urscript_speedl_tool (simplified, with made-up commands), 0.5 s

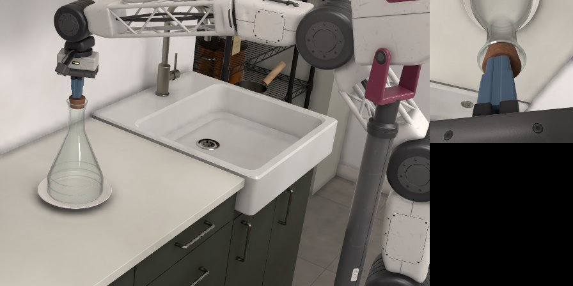R -277 725 1698, 0 100 0, -100 0 3, 0. Camera 1933, 5 44 90, 99 -10 0

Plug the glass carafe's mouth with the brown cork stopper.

speedl(in_tool([0.000, 0.000, 0.036, 0.00, 0.00, 0.00]), a=5)
rq_move(253)
